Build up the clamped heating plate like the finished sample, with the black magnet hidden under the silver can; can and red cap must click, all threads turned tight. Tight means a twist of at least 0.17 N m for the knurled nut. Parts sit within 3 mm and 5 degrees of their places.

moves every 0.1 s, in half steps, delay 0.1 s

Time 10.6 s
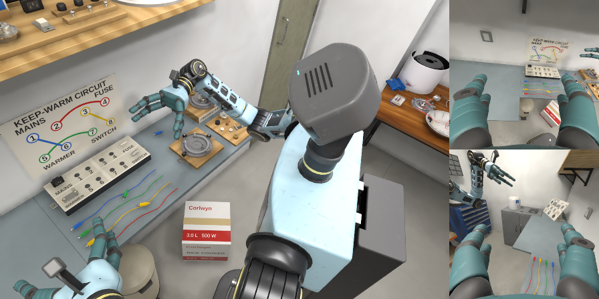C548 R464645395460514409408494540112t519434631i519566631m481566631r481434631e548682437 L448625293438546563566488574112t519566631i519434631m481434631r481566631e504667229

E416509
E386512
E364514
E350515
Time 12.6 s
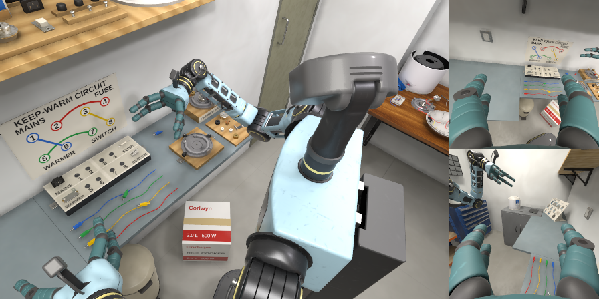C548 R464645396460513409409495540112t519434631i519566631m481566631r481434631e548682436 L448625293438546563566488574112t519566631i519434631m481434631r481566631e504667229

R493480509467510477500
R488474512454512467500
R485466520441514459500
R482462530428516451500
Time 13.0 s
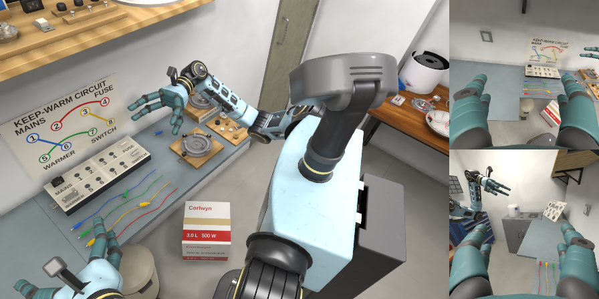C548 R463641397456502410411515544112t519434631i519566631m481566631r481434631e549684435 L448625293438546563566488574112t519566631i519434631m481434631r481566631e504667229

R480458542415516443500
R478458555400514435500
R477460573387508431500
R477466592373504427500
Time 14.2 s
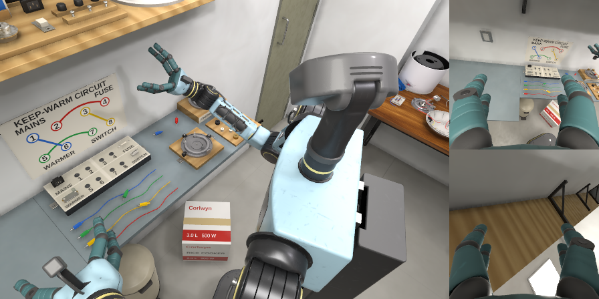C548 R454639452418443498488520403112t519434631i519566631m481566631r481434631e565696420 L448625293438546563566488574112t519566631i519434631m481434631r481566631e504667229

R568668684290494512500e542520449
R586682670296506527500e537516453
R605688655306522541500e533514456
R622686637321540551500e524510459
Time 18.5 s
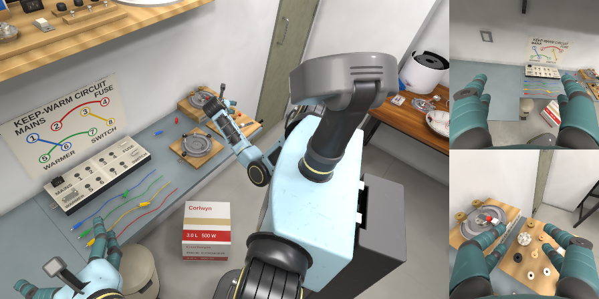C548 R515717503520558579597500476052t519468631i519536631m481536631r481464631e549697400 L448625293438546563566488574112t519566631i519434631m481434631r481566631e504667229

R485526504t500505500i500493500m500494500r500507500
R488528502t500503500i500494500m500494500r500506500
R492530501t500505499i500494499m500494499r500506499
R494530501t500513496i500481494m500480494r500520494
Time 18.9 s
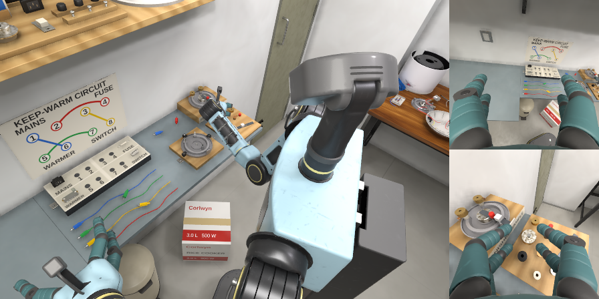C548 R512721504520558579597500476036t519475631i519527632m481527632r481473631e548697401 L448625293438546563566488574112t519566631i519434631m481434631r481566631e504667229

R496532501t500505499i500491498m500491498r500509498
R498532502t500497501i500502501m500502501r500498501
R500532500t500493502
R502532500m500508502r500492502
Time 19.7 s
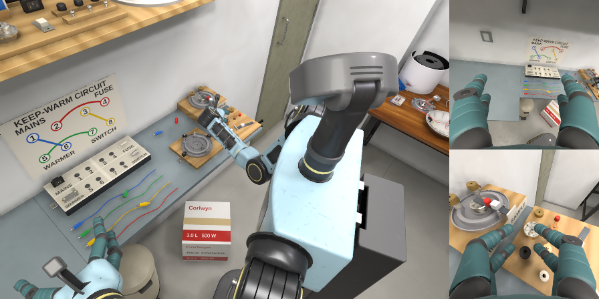C548 R511731504520558579597500476031t519476631i519524631m481524631r481476631e548697401 L448625293438546563566488574112t519566631i519434631m481434631r481566631e504667229

hold
hold
R504512499
R504524499502500500500
R506532499
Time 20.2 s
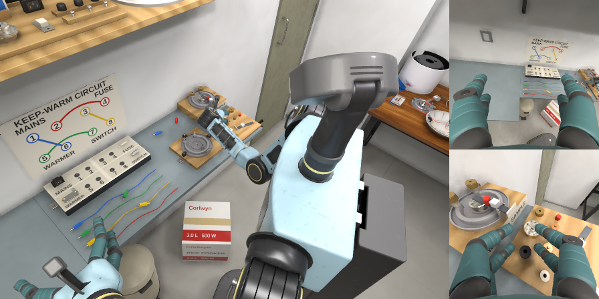C548 R511732504520558579597500476032t519476631i519524631m481524631r481476631e549697401 L448625293438546563566488574112t519566631i519434631m481434631r481566631e504667229

R504530499
R504520501
hold
hold
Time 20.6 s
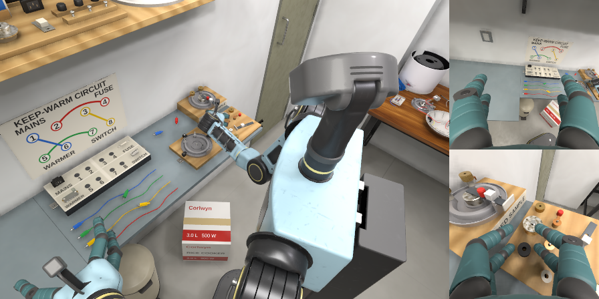C548 R511736504520557580597500476032t519476631i519524631m481524631r481476631e549697402 L448625293438546563566488574112t519566631i519434631m481434631r481566631e504667229

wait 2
Rm500498501r500502501
Rm500494499r500505499
hold
Rm500494498r500506498
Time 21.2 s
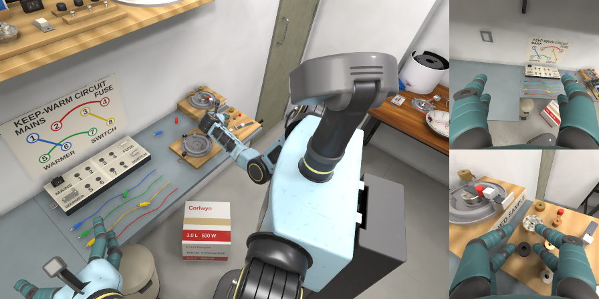C548 R511736504520557580597500476032t519476631i519524631m481520631r481479631e549697402 L448625293438546563566488574112t519566631i519434631m481434631r481566631e504667229

Rm500494498r500505499
Rm500494498
Rm500494498r500504499
Rm500494498
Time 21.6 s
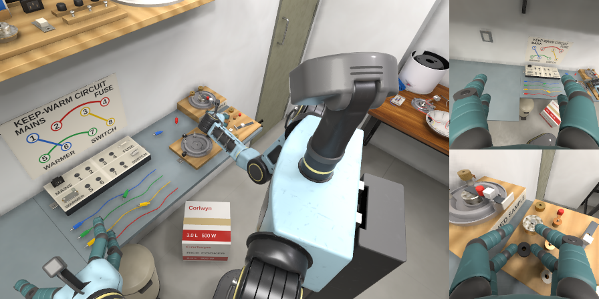C548 R511736504520557580597500476032t519476631i519524631m481517630r481481631e549697402 L448625293438546563566488574112t519566631i519434631m481434631r481566631e504667229

hold
hold
R502492498r500505499
R502480498
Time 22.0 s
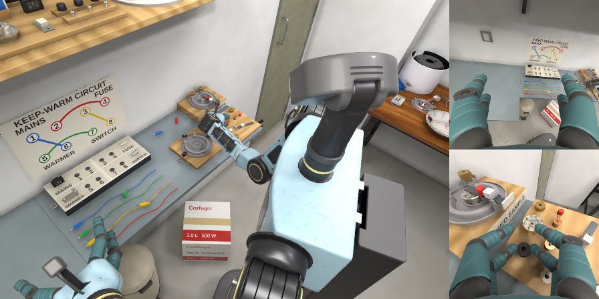C548 R511736504520557580597500476032t519476631i519524631m481517629r481481631e549697402 L448625293438546563566488574112t519566631i519434631m481434631r481566631e504667229

R502458500
R500434498500496500500e503502494
R494412487500476500500e523510481
R486400470500452500500e547516468
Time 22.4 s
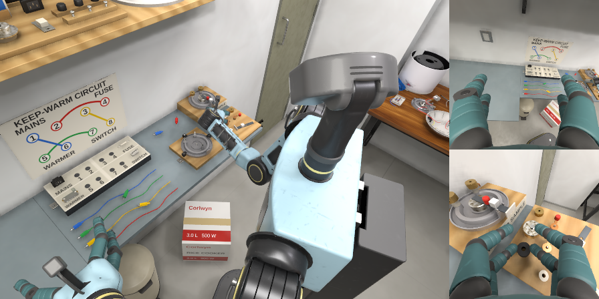C548 R511728503517557580598500479032t519476631i519524631m481516629r481481631e550698400 L448625293438546563566488574112t519566631i519434631m481434631r481566631e504667229

R470414443500434500500e569520453
R456436417502422502500e584518452
R444462399500418502500e593514455
R439476390500416502500e600508468
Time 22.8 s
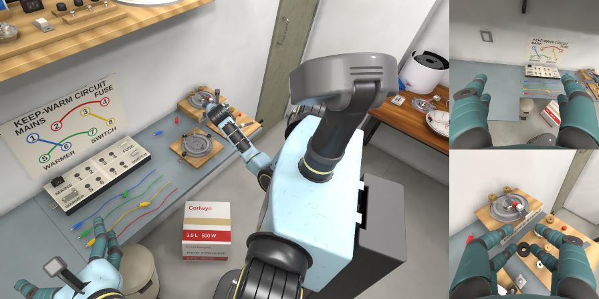C548 R504716492485558580598501517032t519476631i519524631m481516629r481481631e562701393 L448625293438546563566488574112t519566631i519434631m481434631r481566631e504666229

R435484388500416502500e601502486
R437490388500418502500e598498506
R443498395498426502500e587494517
R451506408498438502500e570492522
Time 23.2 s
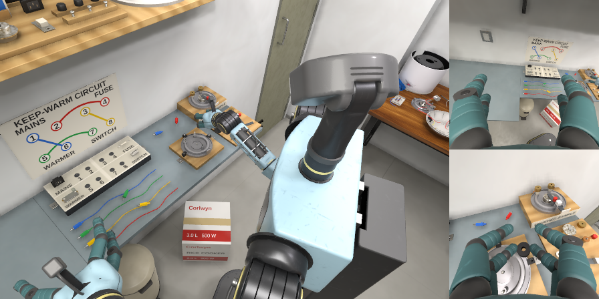C548 R493714475452557567582501558032t519476631i519524631m481516629r481481631e577701392 L448625293438546563566488574112t519566631i519434631m481434631r481566631e504666229

R465522432498458502500
R478532456
R489530478
hold
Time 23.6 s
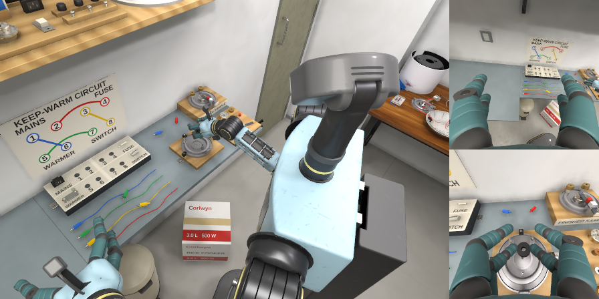C548 R488717465441558557570501571032t519476631i519524631m481516629r481481631e582700392 L448625293438546563566488574112t519566631i519434631m481434631r481566631e504666229

hold
hold
hold
hold
R504518501498498502500
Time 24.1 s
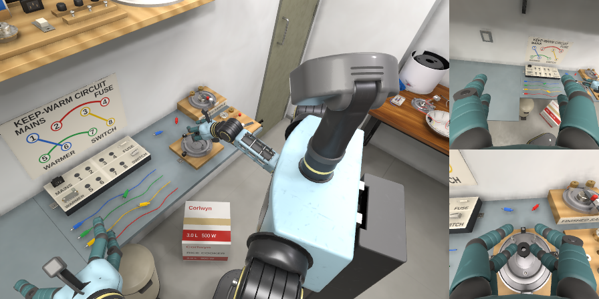C548 R487718465441558556570502572032t519476631i519524631m481516629r481481631e583700392 L448625293438546563566488574112t519566631i519434631m481434631r481566631e504666229

R504536501
R506550501496500501500
R506552501
R506546501498500502500
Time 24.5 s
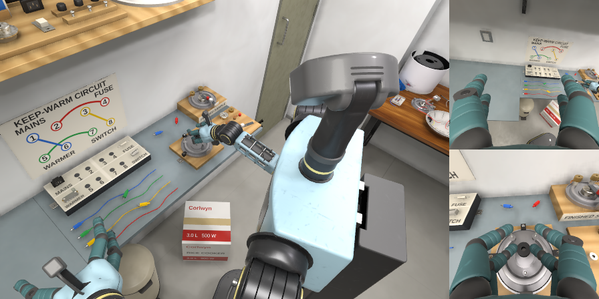C548 R488725465440558555569503572032t519476631i519524631m481516629r481481631e583700392 L448625293438546563566488574112t519566631i519434631m481434631r481566631e504666229

R504536499
hold
hold
R502502500
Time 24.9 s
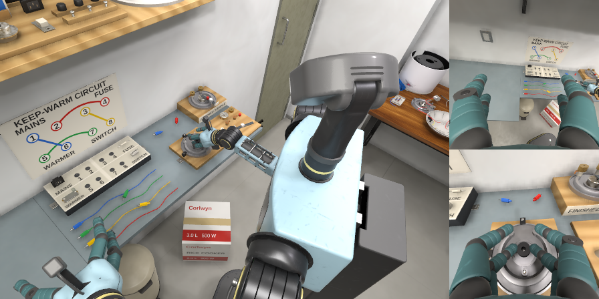C548 R488729465440558555569504572032t519476631i519524631m481516629r481481631e584700391 L448625293438546563566488574112t519566631i519434631m481434631r481566631e504666229

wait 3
R502502502
hold
R502504502
R502506502
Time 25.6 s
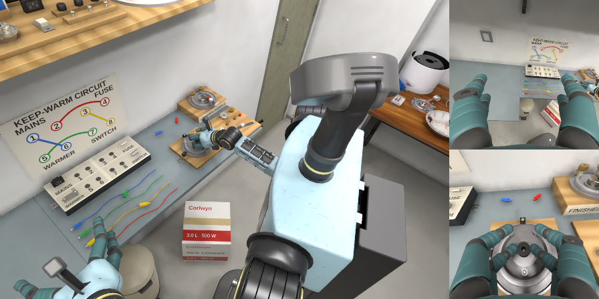C548 R488730465440558555569504572032t519476631i519524631m481516629r481481631e583700391 L448625293438546563566488574112t519566631i519434631m481434631r481566631e504666229

R502508500
R502508500
R502508500
R502508500
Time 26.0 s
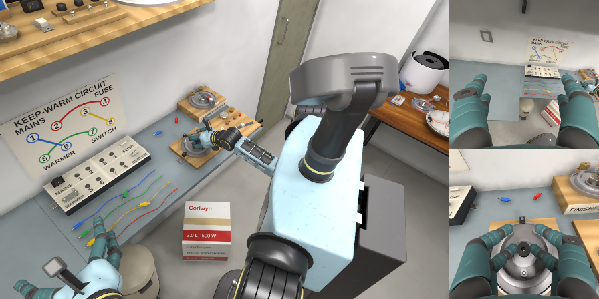C548 R488731465440558555569504572032t519476631i519524631m481516629r481481631e583700391 L448625293438546563566488574112t519566631i519434631m481434631r481566631e504666229

R502510500
R502510500
hold
hold
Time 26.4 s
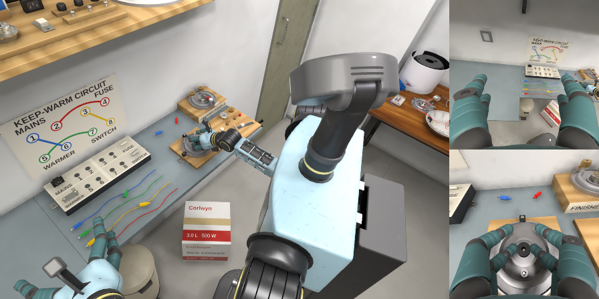C548 R488733465440558555569504572032t519476631i519524631m481516629r481481631e583700391 L448625293438546563566488574112t519566631i519434631m481434631r481566631e504666229

hold
hold
Rm500503499r500497500
Rm500502499
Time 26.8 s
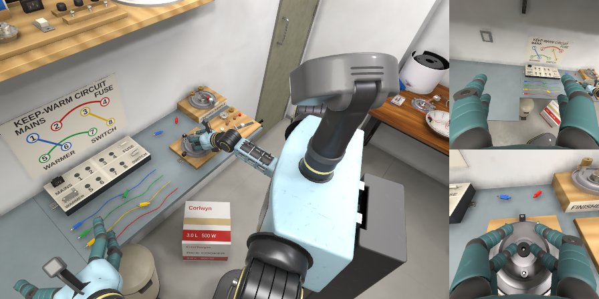C548 R488733465440558555569504572032t519476631i519524631m481517629r481481631e583700391 L448625293438546563566488574112t519566631i519434631m481434631r481566631e504666229

Rm500502499r500498499
Rm500504500r500497499
Rm500504501r500496500
Rm500503501
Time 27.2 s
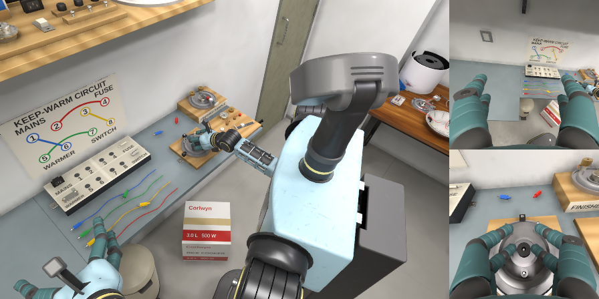C548 R487733465440558555569504572032t519476631i519524631m481519629r481478630e583700391 L448625293438546563566488574112t519566631i519434631m481434631r481566631e504666229

hold
Rm500502501
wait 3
R504492503t500494500i500506499m500512502r500494500
R504482503t500491500i500509499m500517502r500491500e505500509
R504458503i500508500e505500511
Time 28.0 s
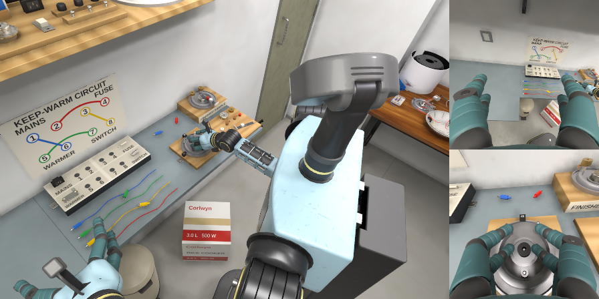C548 R488732465440558555569504572037t519473631i519526631m481524630r481473631e583700391 L448625293438546563566488574112t519566631i519434631m481434631r481566631e504666229

R505434505m500507500e504500515
R515410522m500501500e506500529
R528398546e511496548
R547412580502500498500e522492568
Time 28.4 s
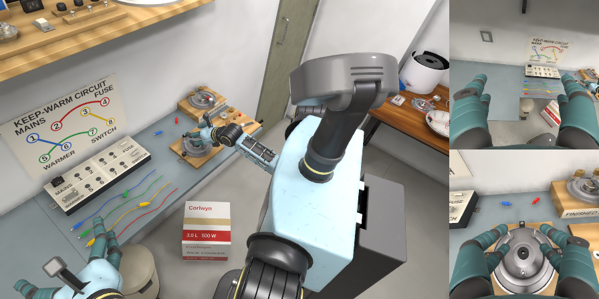C548 R489722467440558555569504572049t519467631i519532631m481534631r481467631e585700395 L448625293438546563566488574112t519566631i519434631m481434631r481566631e504666229

R565436606m500499500e535484582
R577462626504500499500e542476585
R581480635e544470583
R583496637504502501500e543466577
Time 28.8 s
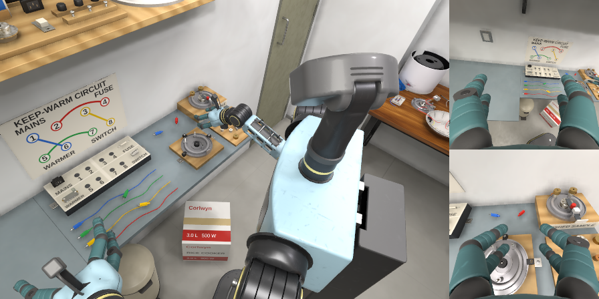C548 R498712484440558555569502572049t519467631i519533631m481534631r481467631e590697408 L448625293438546563566488574112t519566631i519434631m481434631r481566631e504666229

R584512633504502501500
R579532625
R571552611504502501500
R556570587504502499500
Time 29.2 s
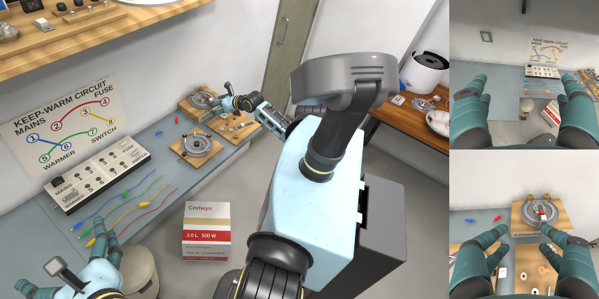C548 R511715505440557556569502572049t519467631i519533631m481533631r481467631e596691419 L448625293438546563566488574112t519566631i519434631m481434631r481566631e504667229

R540580558
R524576532
R512566512
R506544503
